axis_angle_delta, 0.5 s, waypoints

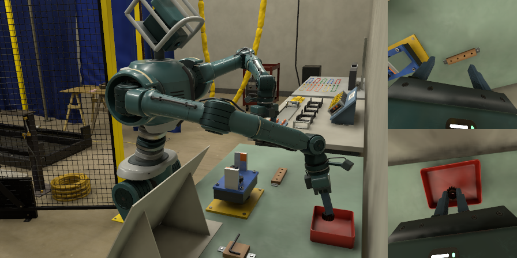R 644 -88 900, 29 4 -96, 13 -99 0, 19. L 358 248 1012, 0 0 -100, 57 82 0, 80. Base. Camera 697 -1127 1434, -41 87 -27, 91 42 -3

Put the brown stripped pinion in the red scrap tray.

right position: 0.0 0.1 -3.9; rotation: -0.08 -0.99 -0.12 0.2; gripper: 0.0
left position: 0.0 0.0 0.0
base: 0.0 0.0 0.0
